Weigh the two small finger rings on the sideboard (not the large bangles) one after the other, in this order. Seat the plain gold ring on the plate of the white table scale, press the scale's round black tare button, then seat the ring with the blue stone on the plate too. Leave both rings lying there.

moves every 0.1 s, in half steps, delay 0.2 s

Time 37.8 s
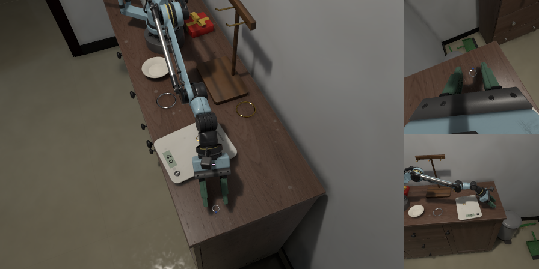C556 R500703327509570429401500488044

hold
R500500500
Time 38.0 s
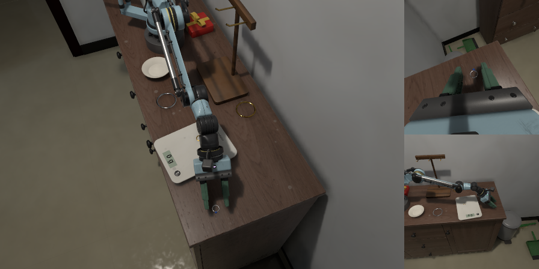C556 R501705327509569429401500488044

R500502500
R499508496
R499514494
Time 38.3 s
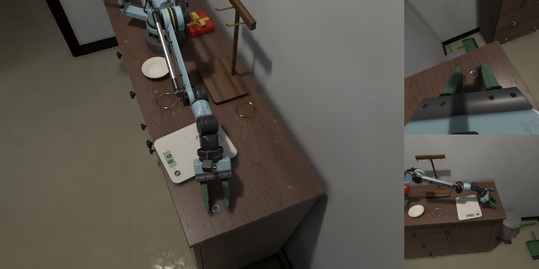C556 R501705327509569429401500488044

R500518492
R499518494
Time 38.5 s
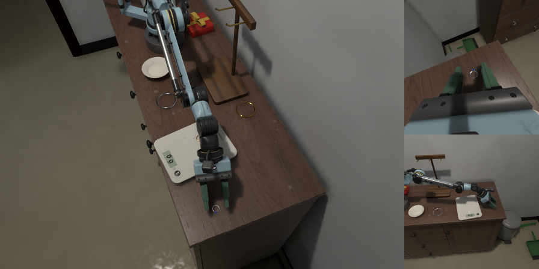C556 R501706326509569429401500488044

R499514496
R500510498
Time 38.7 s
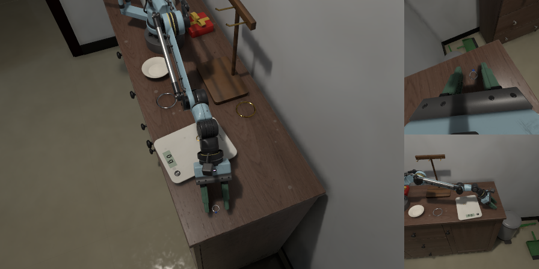C556 R501708325509569429401500488044

R500508500
hold
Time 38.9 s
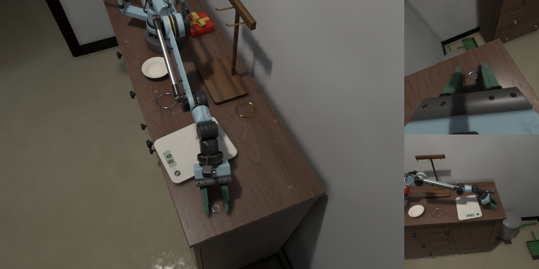C556 R501709325509569429401500488044

R500502500
hold
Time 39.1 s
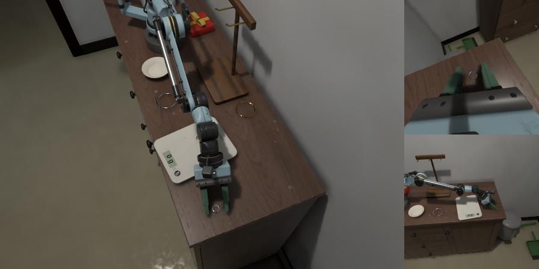C556 R501710325509569429401500488044

hold
R500500500500500500474
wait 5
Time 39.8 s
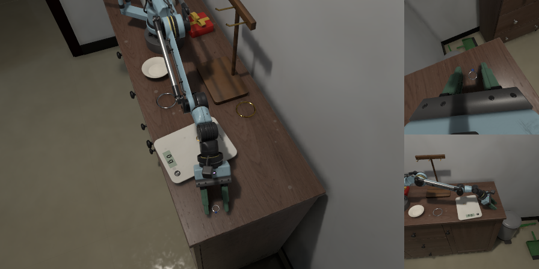C556 R501710325509569429401500488044

hold
hold
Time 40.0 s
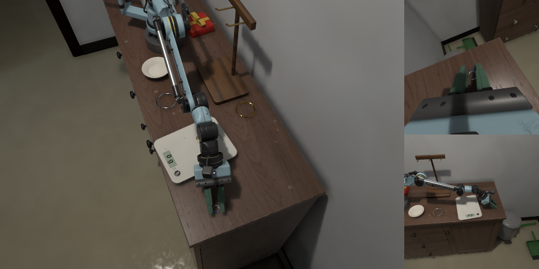C556 R501710325509569429401500488020

R500502500500500500497
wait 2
R500486500
R499470504
R496448518
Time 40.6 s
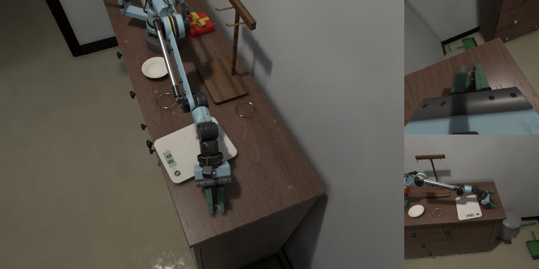C556 R501710325509569428401500488020

R492436537502498500500
R486446567
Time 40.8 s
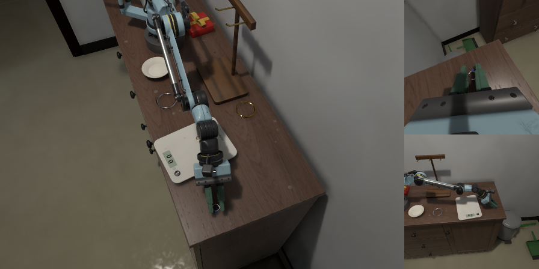C556 R501707325509569429401500488020

R479468594502498498500
R478486608502498498500
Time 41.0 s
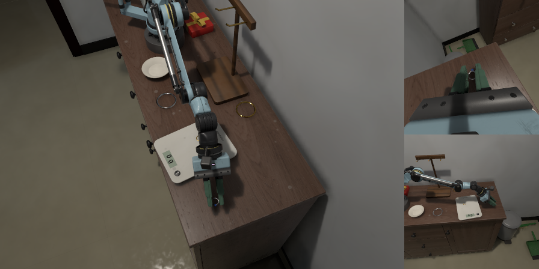C556 R500700329509570429401500487020

R476496607504498501500
R478504608
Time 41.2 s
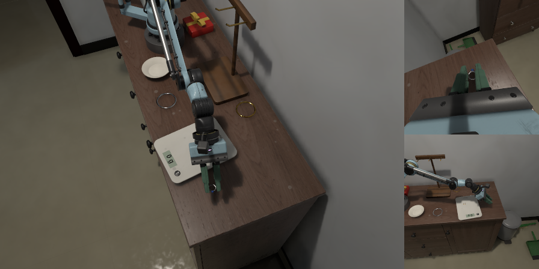C556 R498697338510570429401500486020

R479510602504498501500
R483522584
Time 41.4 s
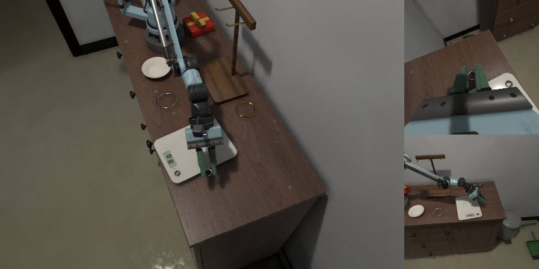C556 R495696349510571430401500486020

R487532565
R492534537
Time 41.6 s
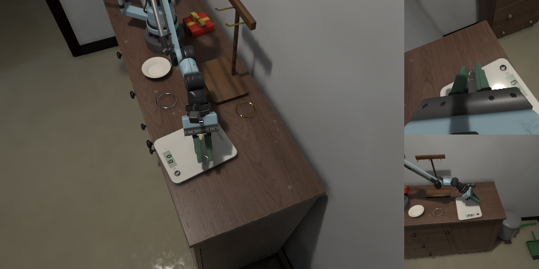C556 R493697360511571431401500485020

R497530516
R499524504
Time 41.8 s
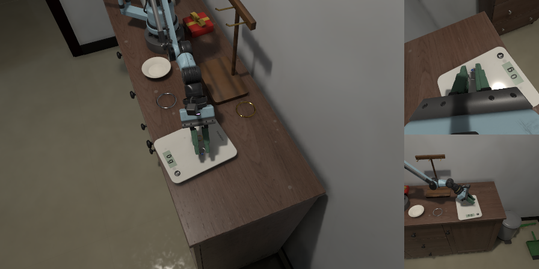C556 R492700367511571431401500485020

R500516500
R500510500
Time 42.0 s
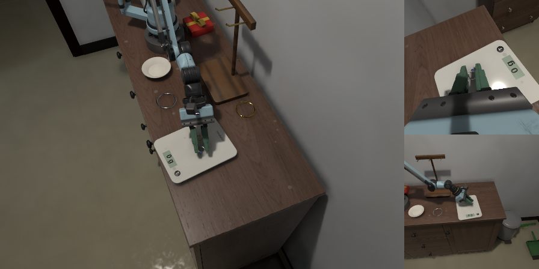C556 R491703369511572431401500485020

R500506500
hold
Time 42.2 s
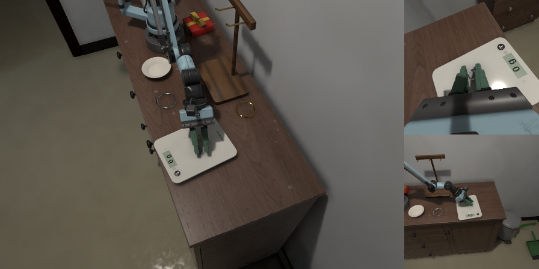C556 R491705369511572431401500485020

hold
R500500500500500500516
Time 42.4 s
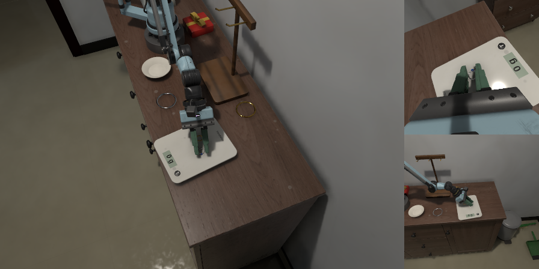C556 R491705369511572431401500485020

hold
hold
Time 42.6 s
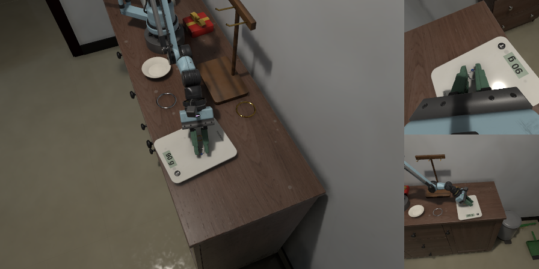C556 R491705369511572431401500485020

hold
hold
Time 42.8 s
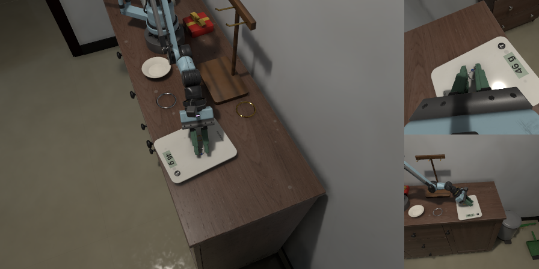C556 R491705369511572431401500485020

hold
hold
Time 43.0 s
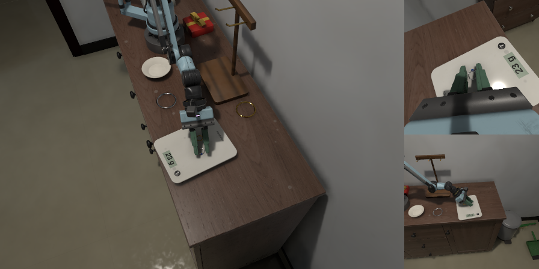C556 R491705369511572431401500485030

R500488500
R500472500502500500500
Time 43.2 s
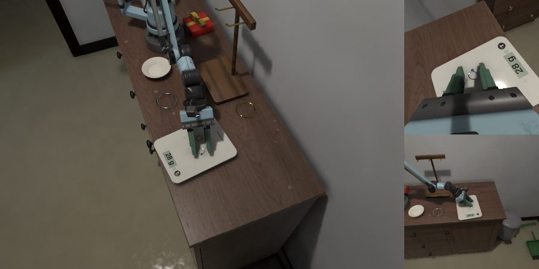C556 R491705369511572431401500485036

R498450508508500502500
R497432516514502503500
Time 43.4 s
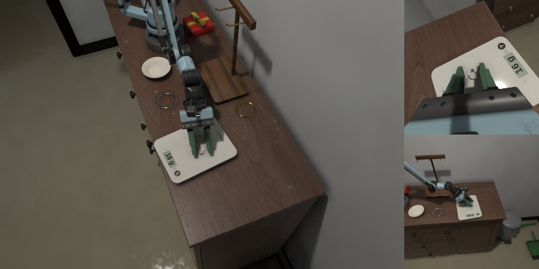C556 R491704369511572431401500485036

R496424528522502502500
R494428538526502503500
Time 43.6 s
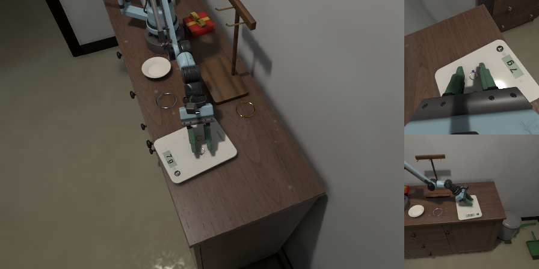C556 R491700370510573433401500485036

R494442542524502503500
R494456540518502504500
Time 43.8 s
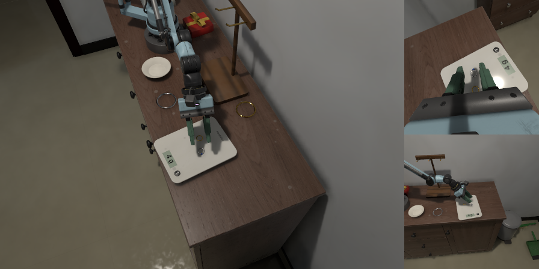C556 R491692372509578438401500486036

R496472528512502502500
R497484516
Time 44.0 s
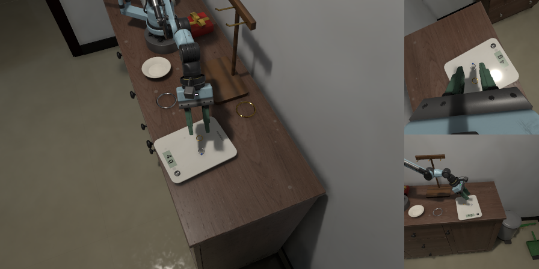C556 R490685377507584446401500486036

R498492508
hold
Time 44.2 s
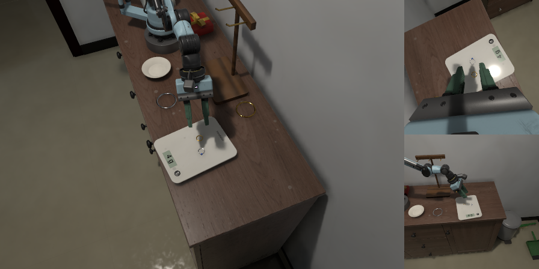C556 R489682380506586450401500487036

hold
hold
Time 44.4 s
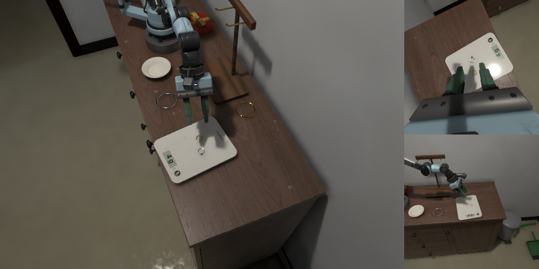C556 R489681381506586450401500487036

hold
hold
